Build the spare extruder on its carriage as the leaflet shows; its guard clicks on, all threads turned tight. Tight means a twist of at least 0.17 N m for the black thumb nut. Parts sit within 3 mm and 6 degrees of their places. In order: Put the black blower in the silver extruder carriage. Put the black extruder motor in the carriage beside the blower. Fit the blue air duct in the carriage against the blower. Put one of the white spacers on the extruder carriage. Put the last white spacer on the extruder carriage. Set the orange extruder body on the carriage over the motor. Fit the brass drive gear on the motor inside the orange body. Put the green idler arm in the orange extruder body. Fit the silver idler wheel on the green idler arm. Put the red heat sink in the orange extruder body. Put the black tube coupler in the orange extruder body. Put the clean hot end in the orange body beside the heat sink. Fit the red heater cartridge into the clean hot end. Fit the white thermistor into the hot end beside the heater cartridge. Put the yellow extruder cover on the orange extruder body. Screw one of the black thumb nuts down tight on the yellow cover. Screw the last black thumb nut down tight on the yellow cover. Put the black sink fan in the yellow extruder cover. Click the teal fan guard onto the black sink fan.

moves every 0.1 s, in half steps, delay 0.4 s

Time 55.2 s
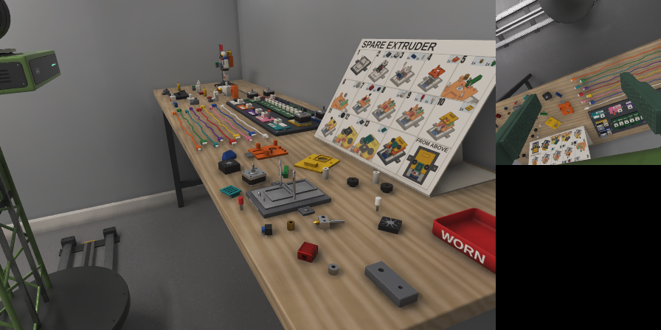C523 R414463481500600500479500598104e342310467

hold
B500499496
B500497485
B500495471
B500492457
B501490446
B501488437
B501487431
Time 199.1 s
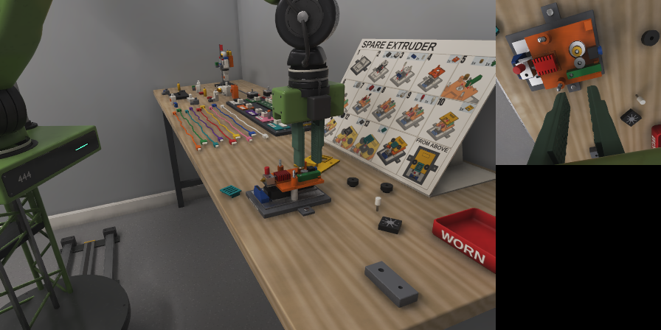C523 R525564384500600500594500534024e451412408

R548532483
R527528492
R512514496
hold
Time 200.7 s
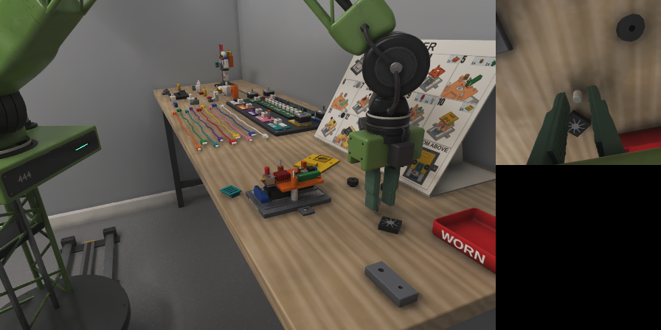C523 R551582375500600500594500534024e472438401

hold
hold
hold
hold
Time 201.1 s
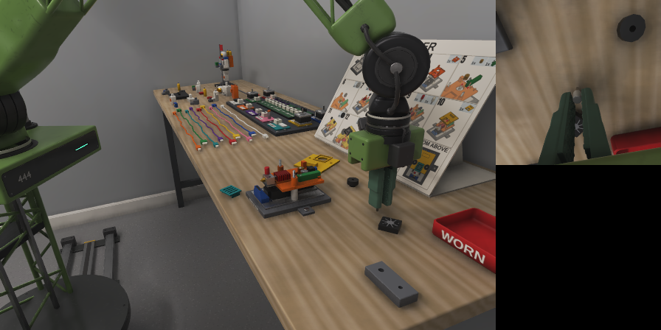C523 R551582375500600500594500535009e472438401

hold
R493482501
R481464505
R456446512
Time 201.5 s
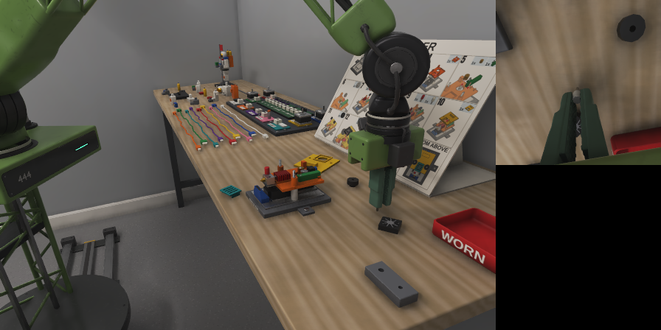C523 R551582375500600500594500535008e472438401

R434440516
R415434521
R404438524
R400446525
R399454526
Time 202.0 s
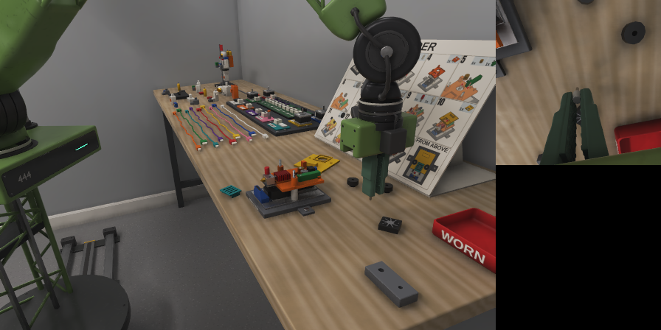C523 R546575376500600500594500535008e467431402

R403470525
R409488523
R432518517
R460538511
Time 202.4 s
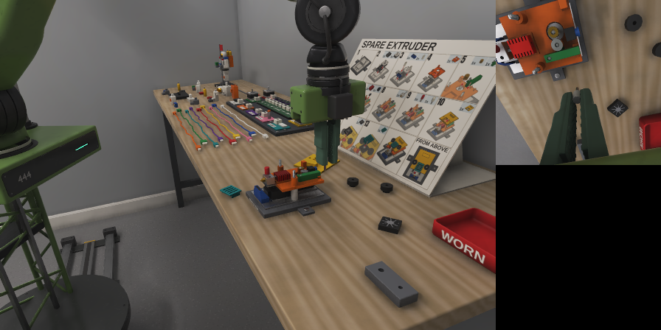C523 R526561381501600500594499535008e451413406

R484544505
R494532502
R500518500
hold
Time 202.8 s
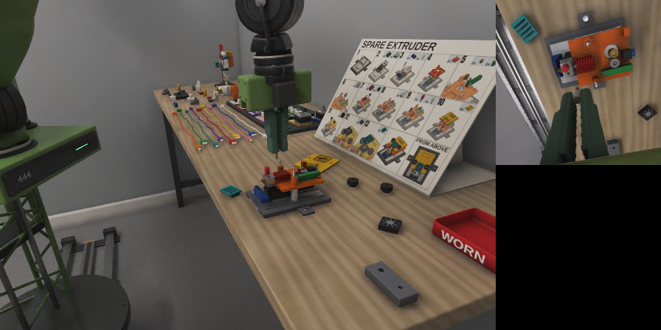C523 R507559386501600500594499535008e441403409

hold
hold
hold
R498502501
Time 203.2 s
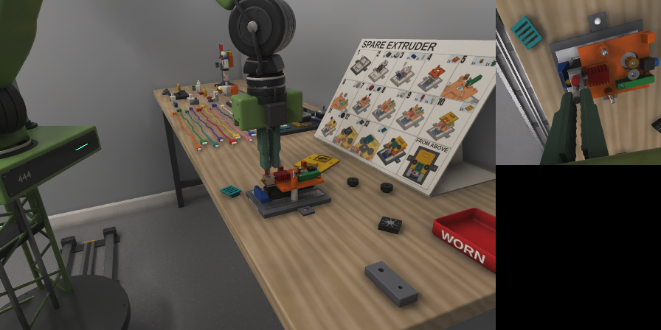C523 R505566387500600500594500535008e444406407

R500506503
R501510502
R500512500
R499510498502500496500
R499508498504500492500
R500508497503500490500
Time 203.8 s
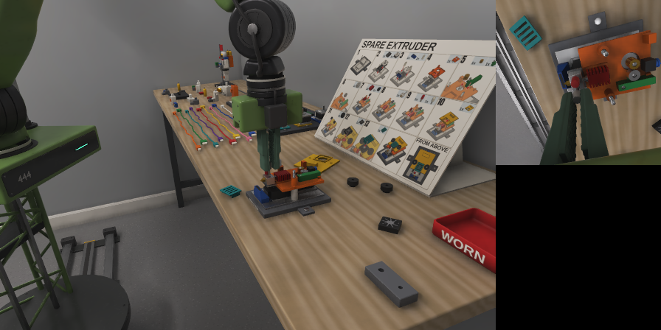C523 R505567387500600500594500535008e445407407

R502510499501500492500
R500510500502500496500
R500510500
R500510500502500499500
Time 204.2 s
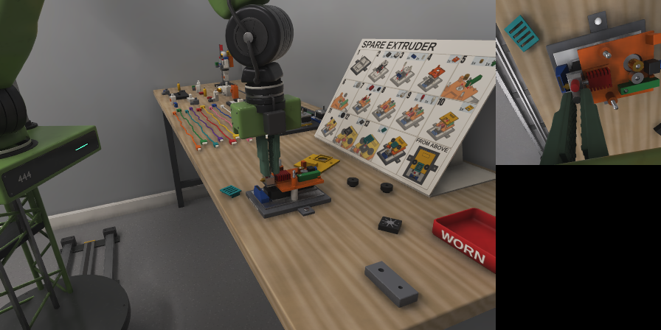C523 R505569387503600501594497535008e445408406

R500514500
hold
R500514500
hold
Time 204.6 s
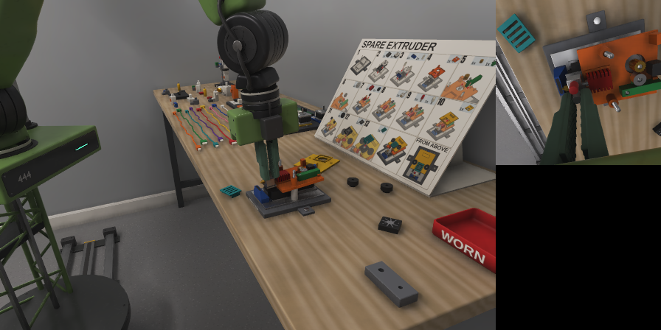C523 R505571387507600503594493535008e445408405

hold
R500506500498500504500
R500498500498500507500
R500496500496500508500
R500496500495500509510
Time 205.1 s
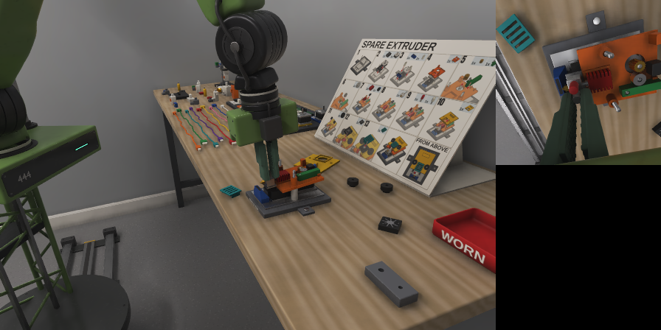C523 R505571387508600503593492535008e445408405

R500498500496500508506
hold
hold
R500496500
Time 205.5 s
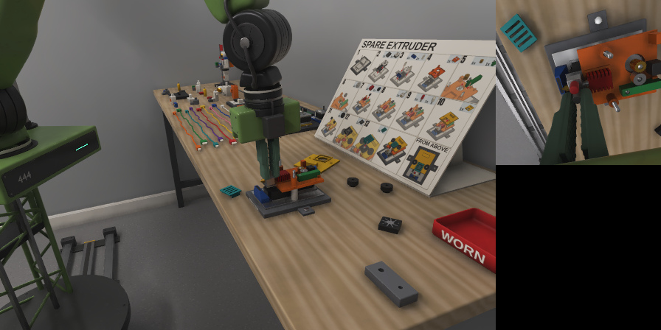C523 R505570387503600501594497535008e446408406

R500482500
R501466502
R506462511500508500500
R516468523500518500540
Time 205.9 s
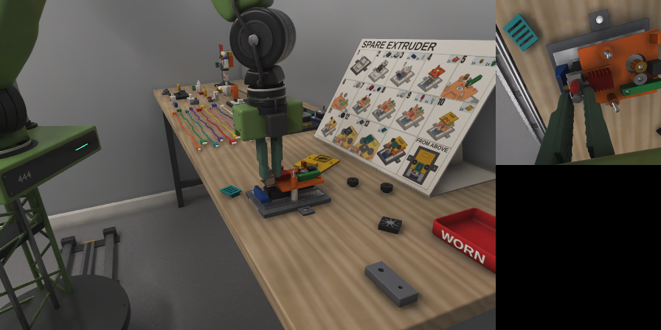C523 R505570387500600500594500535014e447409407

R534476550500532500540
R548482571500548500540
R556494588500556500540
R561504594500560500540
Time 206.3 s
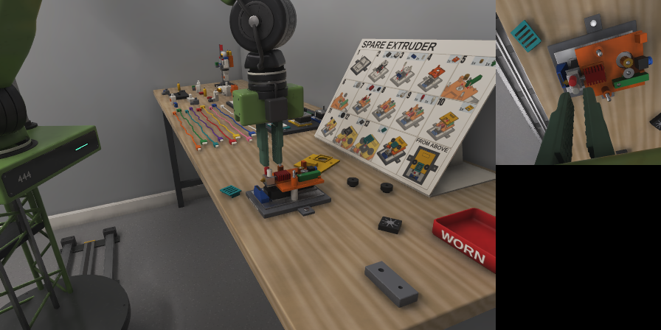C523 R506563388500600500595500530014e443405408

R565512599500562500532
R565520599502562499500
R561530594502558499500
R555538584500554500500
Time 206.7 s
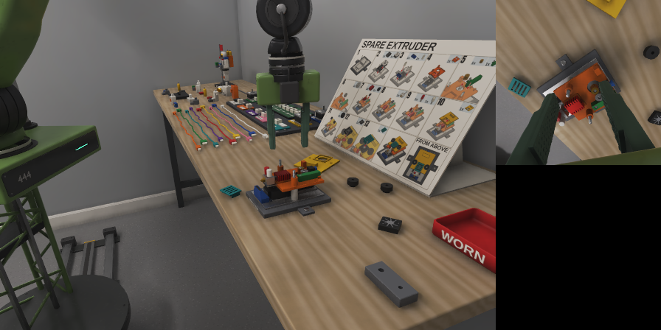C523 R517560405500600499600500494058e446405418

R545546567500544500500
R531548547502534499500
R517542525502520499500
R507532509
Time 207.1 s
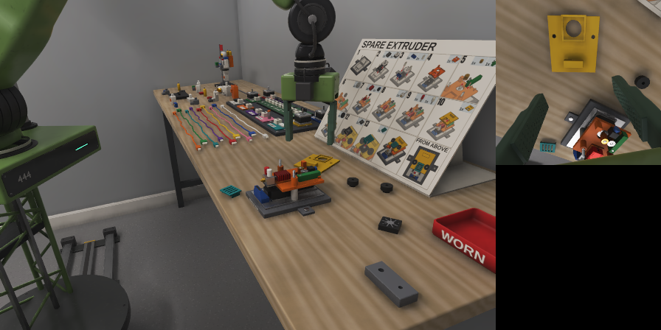C523 R530566426500600500587500450083e456412431

R502516503499502498500
hold
hold
hold
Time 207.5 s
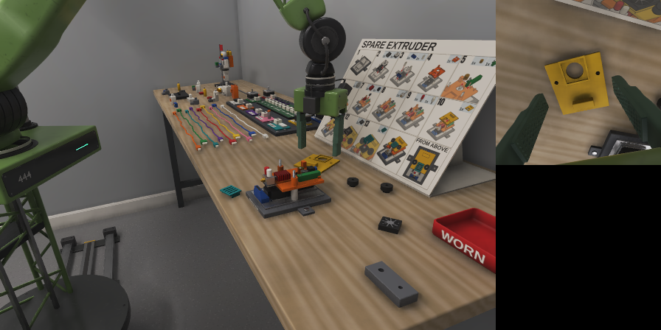C523 R536575435500600500574500433083e465420438

R500512500
R499524498503500500500
R500528500
R500520500
R500512500
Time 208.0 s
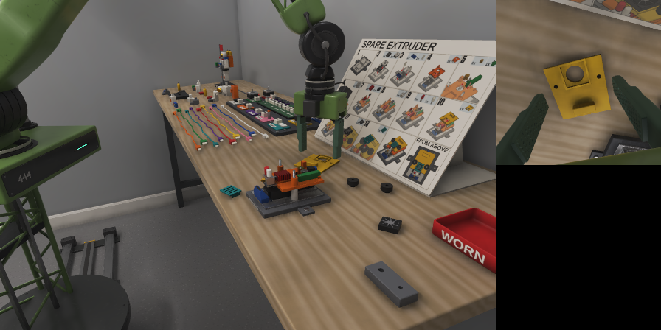C523 R537577435500600499574499432083e466422438

hold
hold
R498500501500500500489
hold
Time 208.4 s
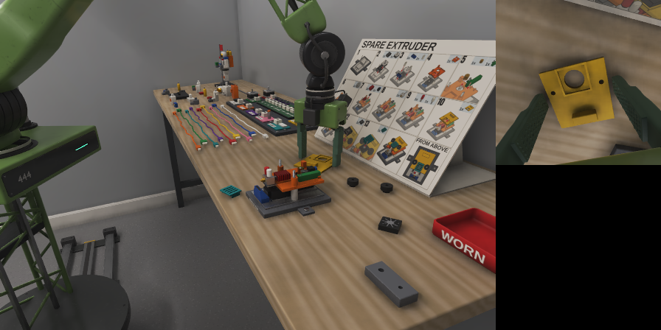C523 R536582435500600501574500432083e468425438

hold
hold
hold
R500500500500500500496
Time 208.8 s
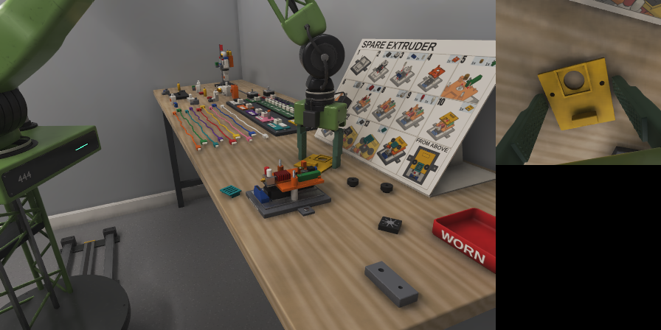C523 R536582435500600501574500432082e469425438

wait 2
R499478496500494500500
R495456491500484500500
R490444480500462500500
R485448468500440500500
R480456462500428500500
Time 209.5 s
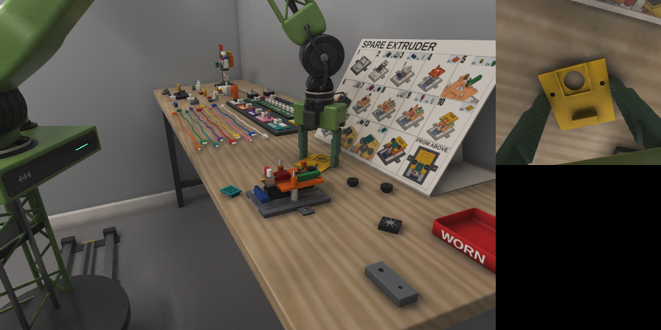C523 R536582435500600501574501433075e469425438

R479462460500426500500
R479472460500428500500
R478474459500428500500
R478478459498426501500
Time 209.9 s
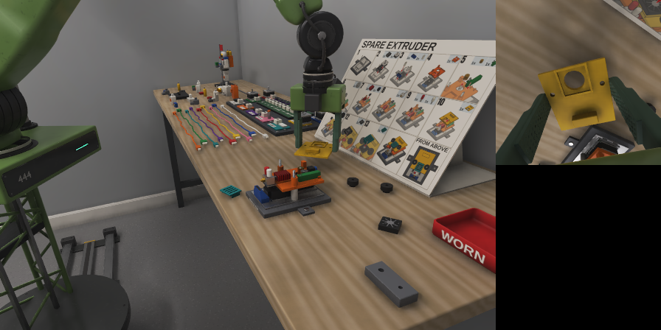C523 R534570430500600501593500462075e462418435

R480482458498426501500
R478484456500426500500
R477486457500428500500
R478490459500428500500
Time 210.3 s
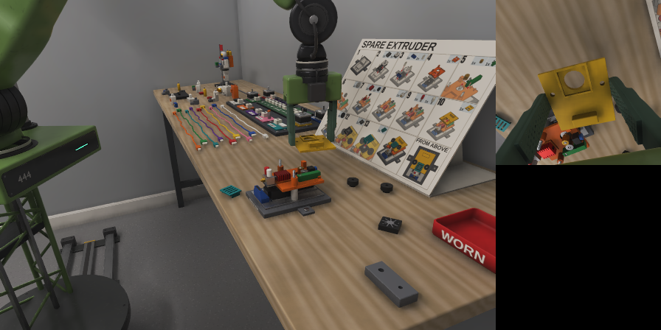C523 R529564421500600501598500518075e456412430

R479492460498426501500
R478492459498426501500
R478494459500426500500
R480498458500428500500
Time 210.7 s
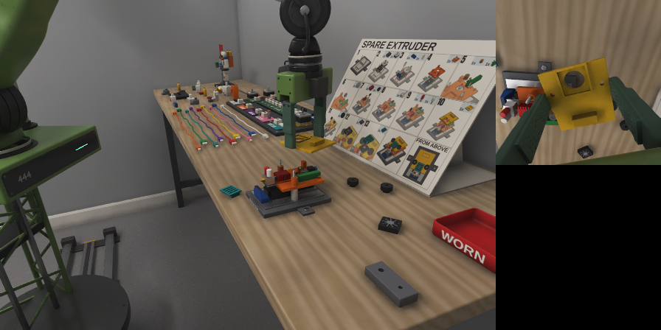C523 R524561411500600500574500568075e451409425

R481502459500428500500
R482506464498428501500
R481510466498434501500
R487516477500452500500
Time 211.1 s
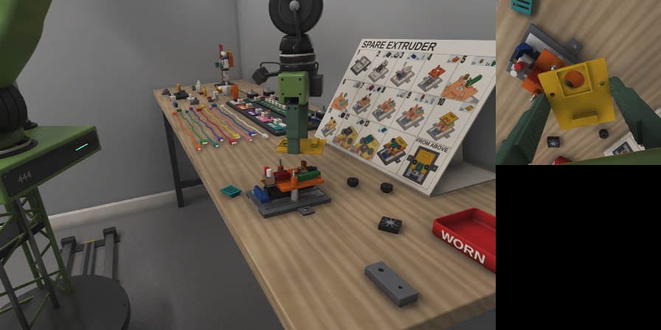C523 R519559402500600500525500597075e448407419

R492518486500472500500
R498512494500488500500
R500504497500496500500
hold
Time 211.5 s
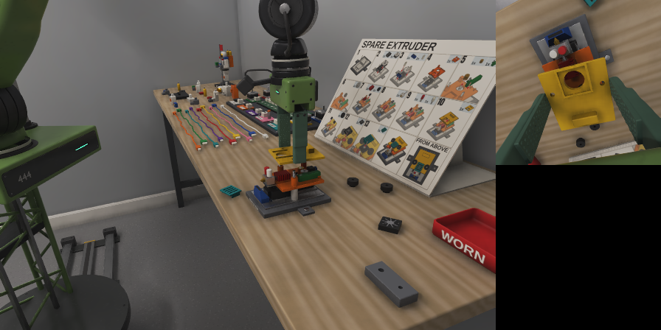C523 R515561394500600499475501597075e446407414

hold
hold
R500500500
R500504500
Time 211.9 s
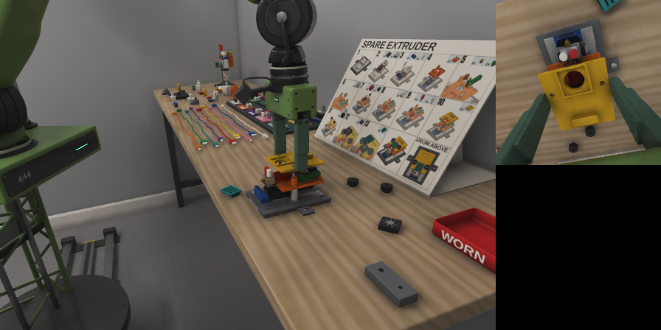C523 R515563393500600499466501594075e448408412

R500508500
R501510502
R500510500
R500512500
R500512500
R500512500
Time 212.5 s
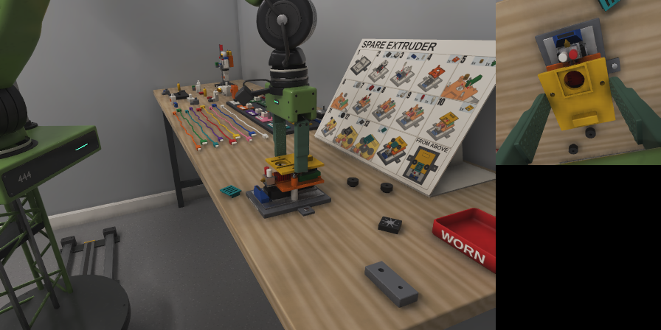C523 R515564393500600499466501594075e448408412

R500508500
R500504500
hold
hold
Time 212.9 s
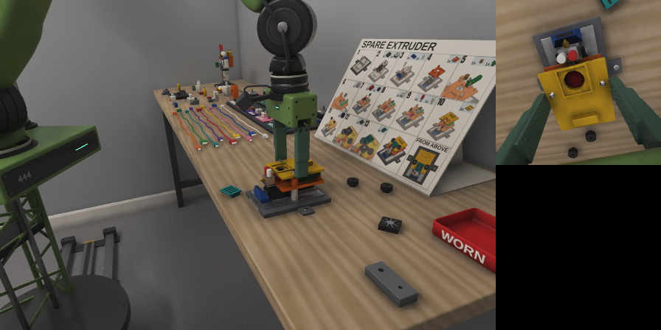C523 R515567393500600499466501594075e450410412

hold
hold
hold
hold
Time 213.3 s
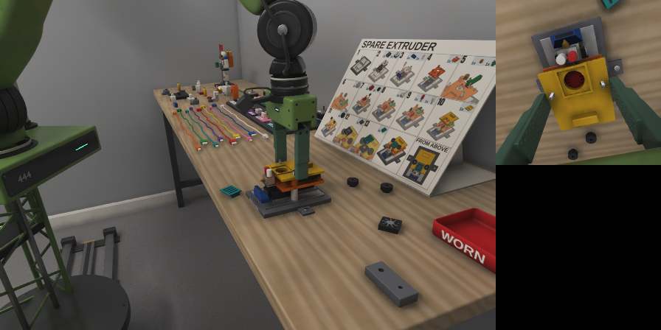C523 R515568393500600499466501594075e450410412

R500502500500500500510
R500502500500500500507
hold
hold
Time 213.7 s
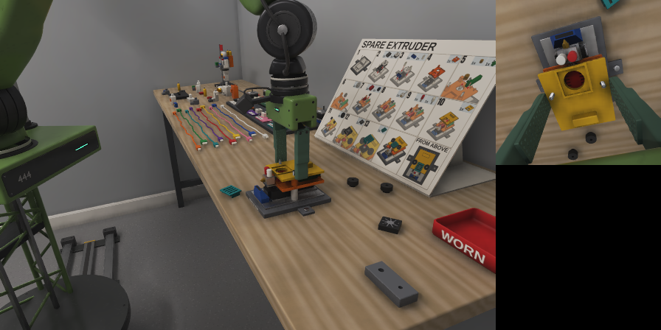C523 R515568393500600499466501594075e450410412

hold
R500486500
R500468500
R506460501500496500500
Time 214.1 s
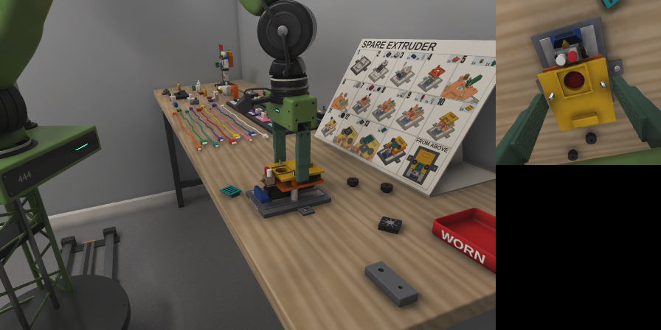C523 R515568393500600499466501594082e450410412

R514464499500488500460
R536472500500472500460
R562482502500454500460
R586496503500440500463
R596506503500432500500
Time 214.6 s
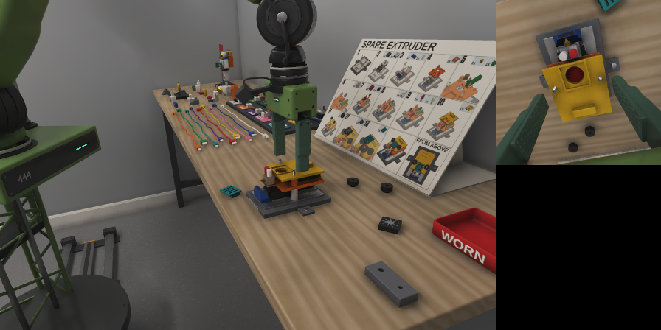C523 R515562393500600499465501594082e447408413

R601516502500430500500
R604528503502430499500
R598540502502434499500
R590552501500438500500
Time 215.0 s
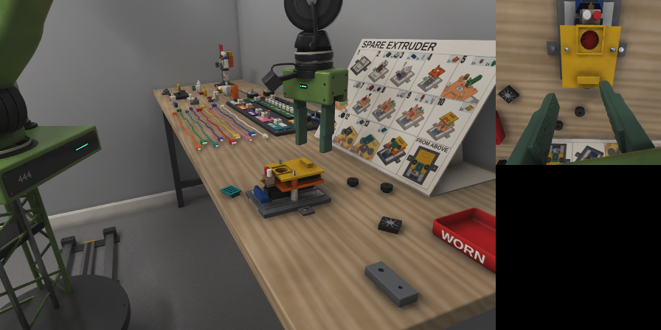C523 R528558393500600499437501577044e451411414

R571558503499448498500
R547560501500464497500
R524550501500480497500
R510540500500492500500
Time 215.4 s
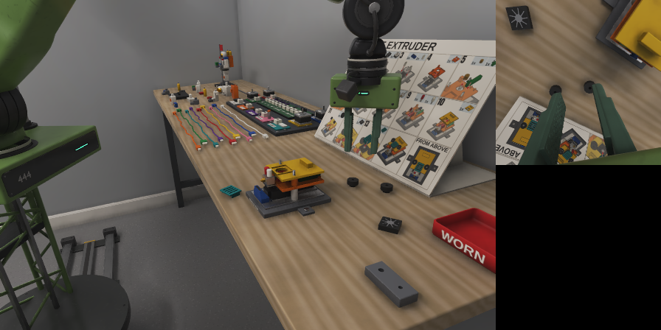C523 R550564394500600500406500535035e465425414

R503520500
hold
hold
hold
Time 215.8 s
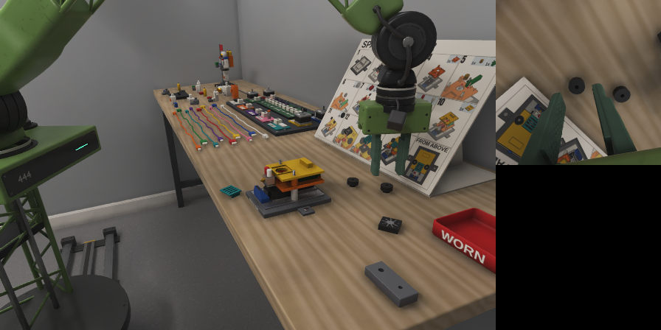C523 R562576394500600500400500506035e475438413

hold
R499512498
R497522500
R500526500
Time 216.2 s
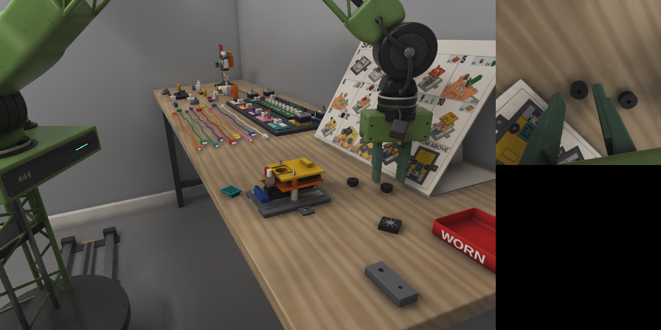C523 R562579394500600500400500505035e477440413

R500518500
R500512500
hold
hold
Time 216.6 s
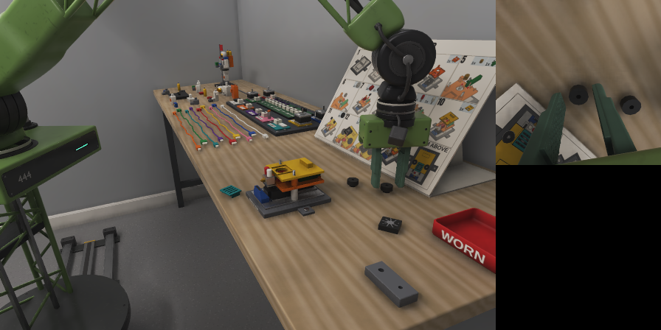C523 R562582394500600500400500505035e478441413

R500500500500500497483
hold
R500498500500500500500
R500500500
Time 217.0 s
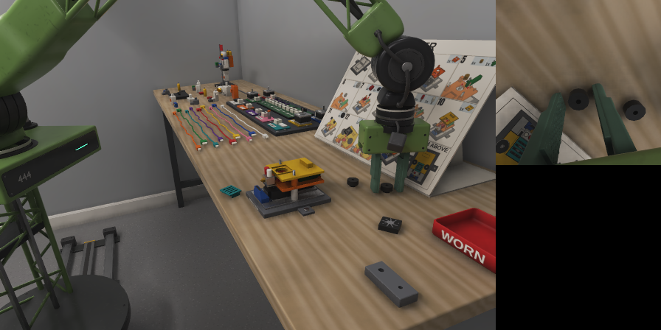C523 R562584394500600500400500505035e479443413

hold
hold
R500500500500500500496
hold
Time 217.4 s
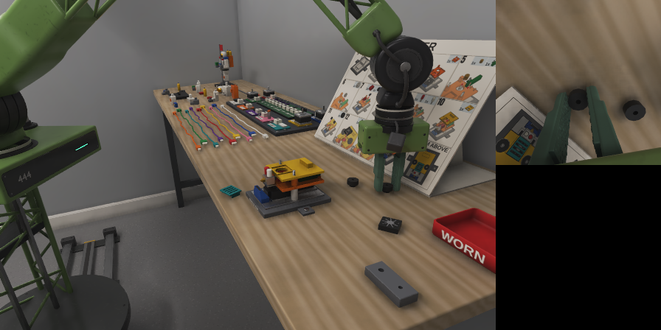C523 R562584394501600500400501505021e478442413

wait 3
R494482499500496500500
R485464497500490500500
R464446493500474500500
R440440488500460500500
R420434486500450500500
R409436485501442502500
R402444482500438503500
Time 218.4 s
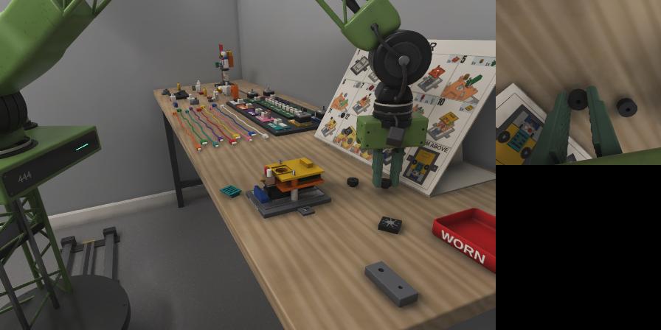C523 R560580394501600500400501502021e476439413

R398452481498438501500
R402466482500440500500
R411484483501444502500
R430508486501452502500
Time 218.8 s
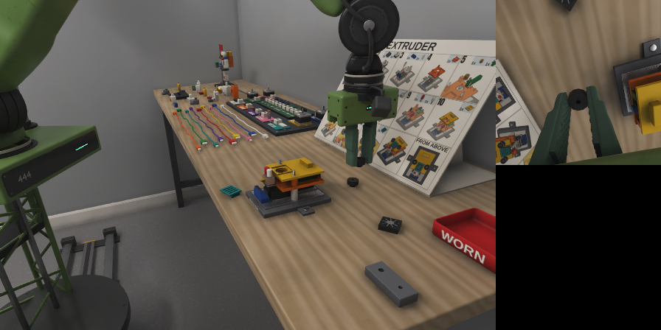C523 R544566391501600500406501465021e463423411

R450524491500464500500
R472530494498480501500
R489524499
R500516500
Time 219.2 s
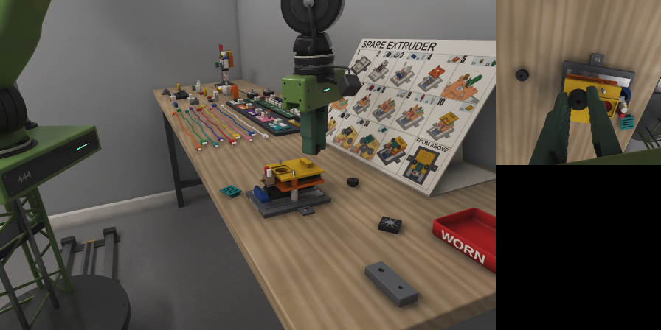C523 R523559387501600500432501427021e448409409

hold
R500500500
hold
hold
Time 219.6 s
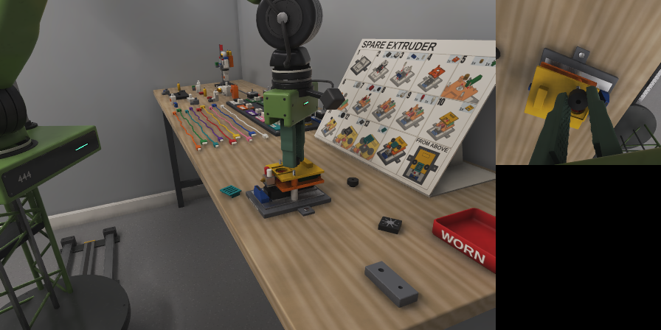C523 R515564385500600500445500416021e448409407

R500502500
R500504500
R500506500
R500510500
R500512500
R500510500
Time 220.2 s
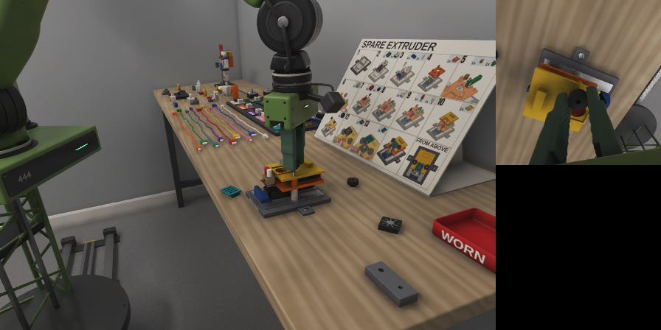C523 R515565385500600500445500416021e448410407

R500504500
hold
hold
R500502500502534499492
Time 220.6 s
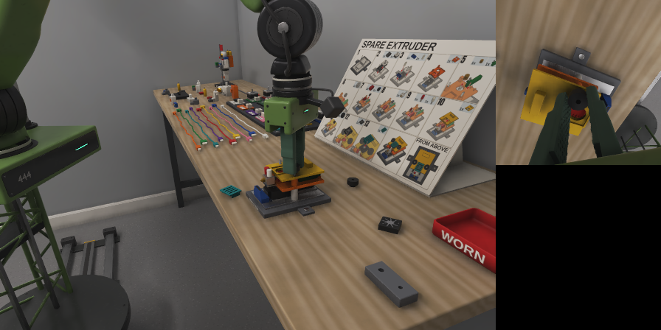C523 R515567385500600500445500416021e449411407

R500502500503568500500
R500502500501580502500
R500502500500580500500
R500502500500580500500
